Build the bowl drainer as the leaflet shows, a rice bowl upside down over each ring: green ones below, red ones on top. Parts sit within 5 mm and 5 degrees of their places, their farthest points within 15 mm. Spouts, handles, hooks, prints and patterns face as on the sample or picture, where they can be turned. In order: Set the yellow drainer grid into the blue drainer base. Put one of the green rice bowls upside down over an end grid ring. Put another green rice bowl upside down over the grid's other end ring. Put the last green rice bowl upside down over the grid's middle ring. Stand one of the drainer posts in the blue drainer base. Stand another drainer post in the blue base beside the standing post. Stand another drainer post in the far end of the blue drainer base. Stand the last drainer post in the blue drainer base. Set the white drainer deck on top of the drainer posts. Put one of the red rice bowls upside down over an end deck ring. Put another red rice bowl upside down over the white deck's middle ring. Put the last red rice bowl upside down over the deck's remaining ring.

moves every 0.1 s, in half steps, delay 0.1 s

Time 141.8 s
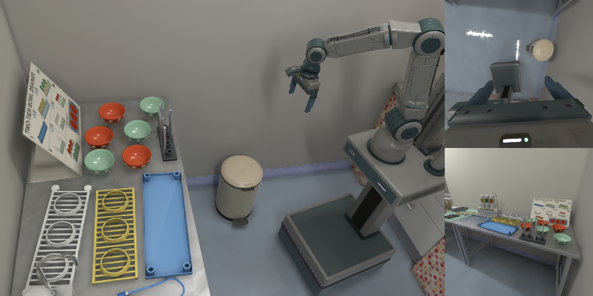C546 R603734542500600500459500591110e686644527

B558500508
B562501508
B566501509
B569501508
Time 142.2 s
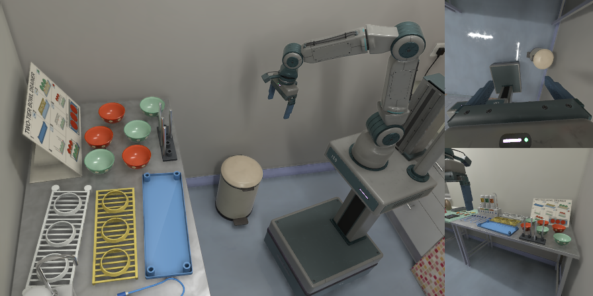C546 R580734529500600500457500590110e663644517

B571501506
B571501507
B571501507
R500500500 B570501506
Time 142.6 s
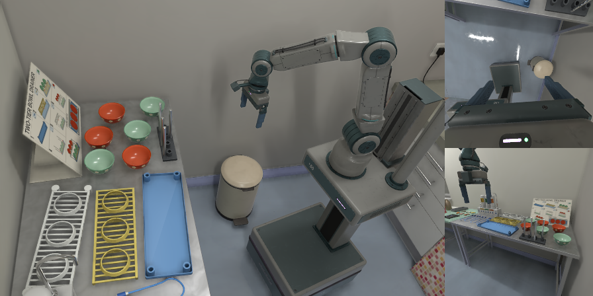C546 R552734514500600500456500590110e636644503

B569501505
B566501504
B561500504
B556500504
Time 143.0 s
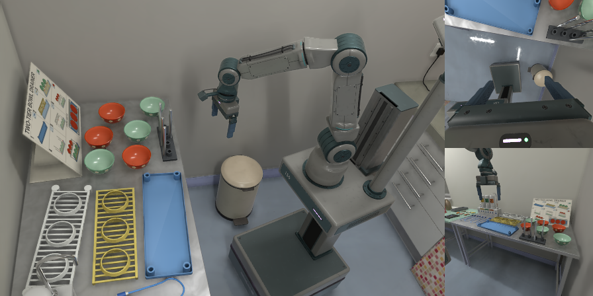C546 R525734498500600500454500589110e610644489

B551500504
B545500505
B538500503
B530500503
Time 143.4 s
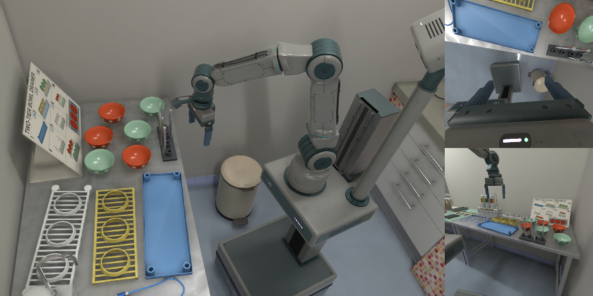C546 R506734487500600500453500588110e590644478

B522500502
B514500502
hold
hold
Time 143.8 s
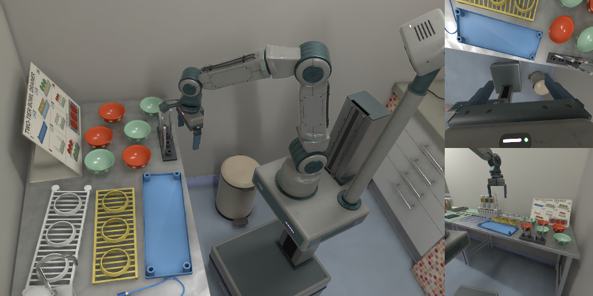C546 R499734482500600500452500588110e581644473

hold
hold
hold
R491508495500504500460 B500500500
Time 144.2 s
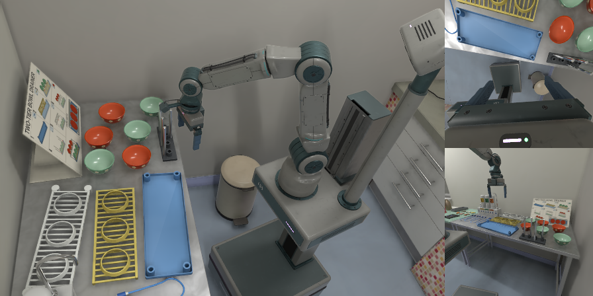C546 R499734482500600500452500588110e581644473

R480520491498506502500
R460538480499512504500
R443554473497518507500
R425568463495522507500
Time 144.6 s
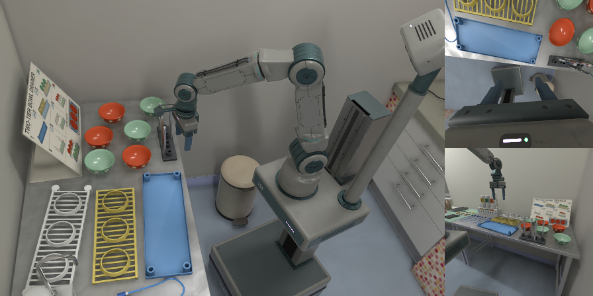C546 R493740479498600499458500591070e576645472

R416576457495522509500
R411580452496520511500
R409580448494518511500
R407578448494516511500
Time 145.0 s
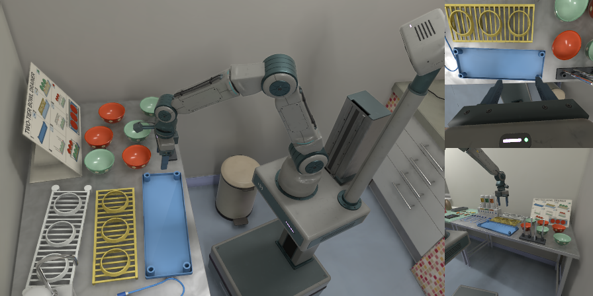C546 R475756470491600496473501596070e558653467

R406578446496514511500
R406576444496510513500
R408576442496508513500
R412574445498504514500
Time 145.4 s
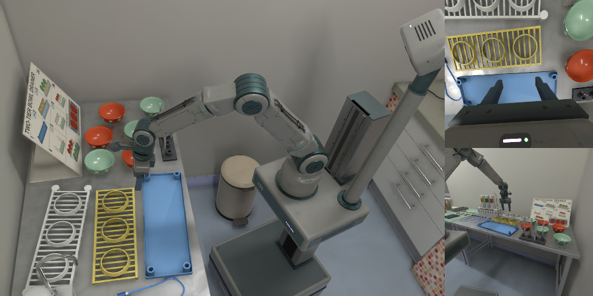C546 R457771460485599494481503598070e541666461

R421570448500500514500
R436554458502498512500
R454538467502496510500
R472522480501496508500
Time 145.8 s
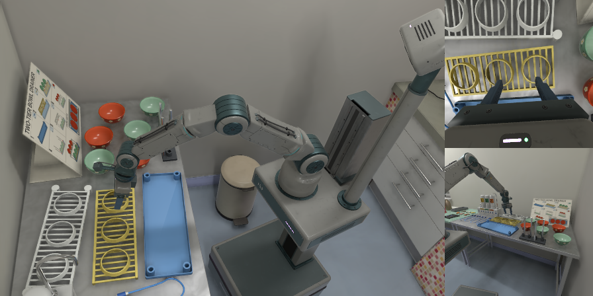C546 R439787449476597494482501598070e529681455

R486512490
R493504497
hold
R500500500
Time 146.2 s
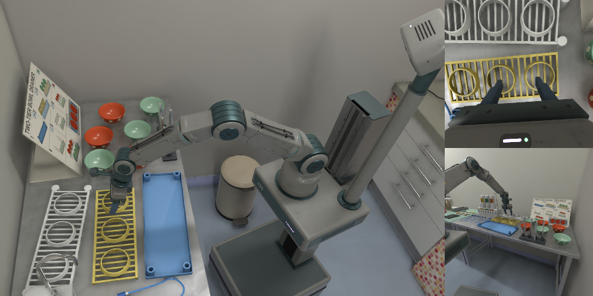C546 R437789446473596495481500598070e526686453

hold
hold
R500514500
R500532502
R500552502
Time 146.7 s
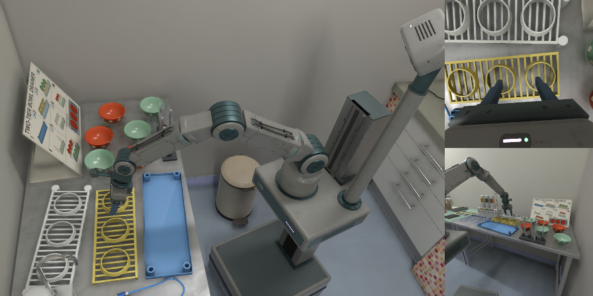C546 R437790446473596494481500598070e526686453

R502562502
R502556502
R500546502
R500536500
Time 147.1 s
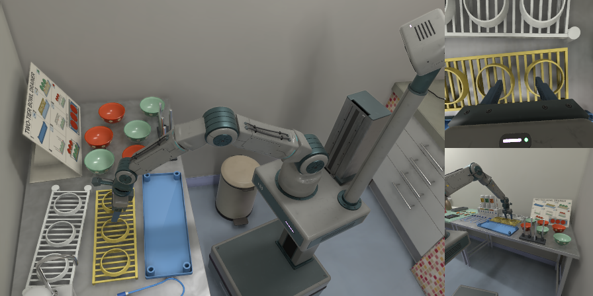C546 R437802447473596494481500598070e522692453

R500528500
R500516500
hold
hold
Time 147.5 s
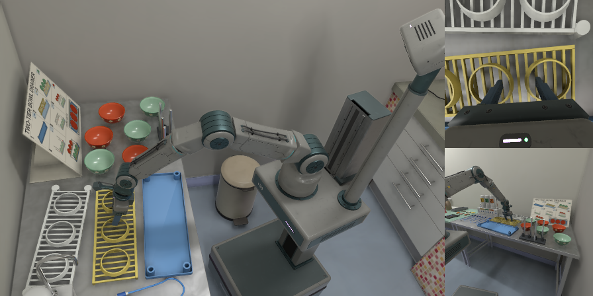C546 R437808447473596494481500598070e520696454

R502498500500500500460
R502500500500500500460
R500500500500500500460
R500500500500500500490
R500500500500500500490
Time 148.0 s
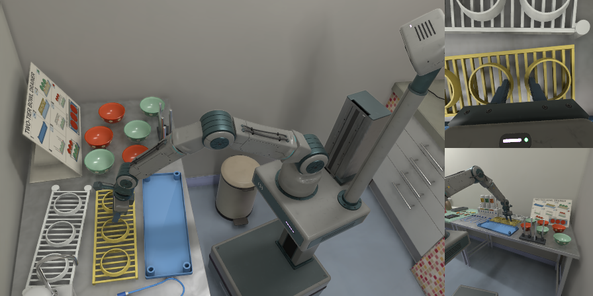C546 R437808447473596494481500598043e520696454

R500500500500500500490
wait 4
R500488500
R500474500
R502454502
R511444506
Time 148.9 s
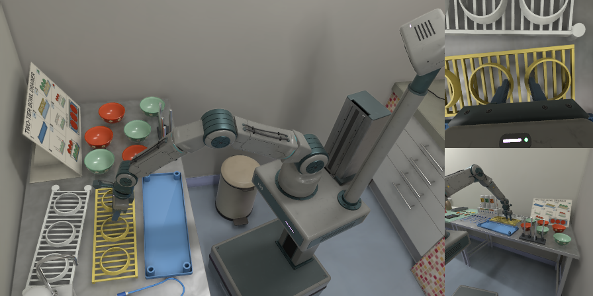C546 R437805447473596495481500598043e521694453

R531446515500504500500
R555456526500506500500
R578470534
R594482540500502498500
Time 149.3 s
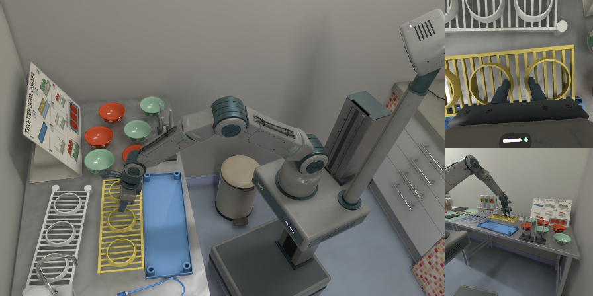C546 R443795450473596496483500599043e527683455

R599494539500502498500
R595502533
R579506528
R558508519
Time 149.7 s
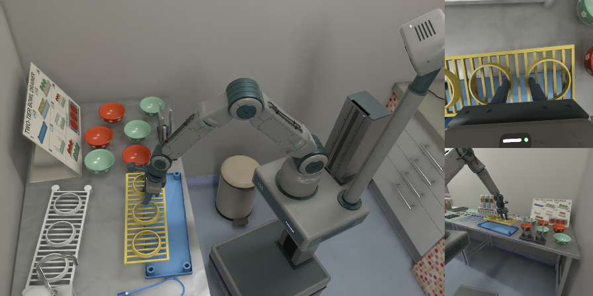C546 R464793458473596496485500599043e537670460

R534508511500498500500
R519504505
hold
R502500502498500498500
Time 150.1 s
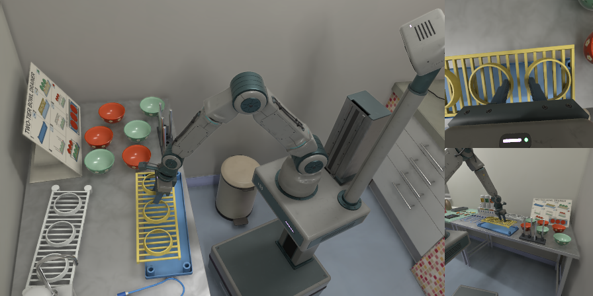C546 R473795461473596496484499599043e539667463

hold
hold
hold
R511502502
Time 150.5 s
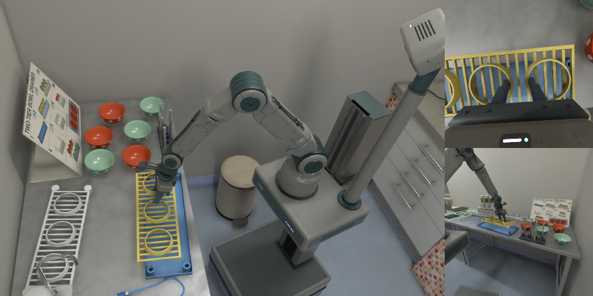C546 R473795461473596495484500599043e539667464

R523508506500500502500
R532512509
R534516509
R523520506
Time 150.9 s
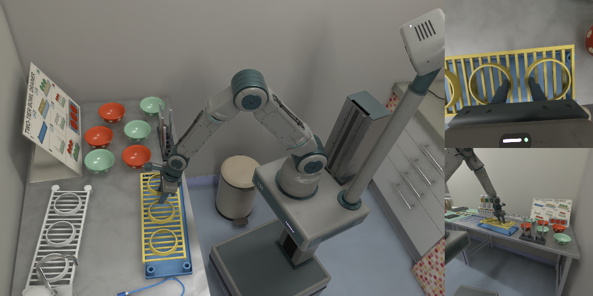C546 R478797462472596496484499599043e540666466

R511522502
R502524500
R500524500
R500524500
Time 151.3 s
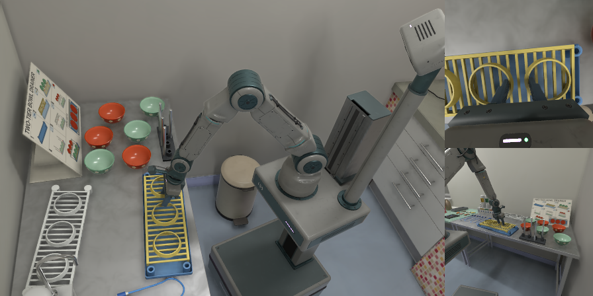C546 R480802463472596496484499599043e538668467

R502524500
R502528498
R502532498
hold
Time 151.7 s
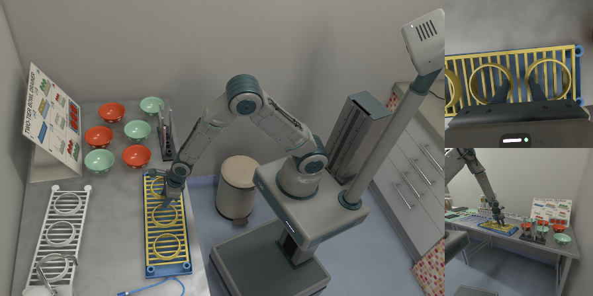C546 R480804463471596499484496599043e536670464

hold
R502534500
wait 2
R502524500
R502514500
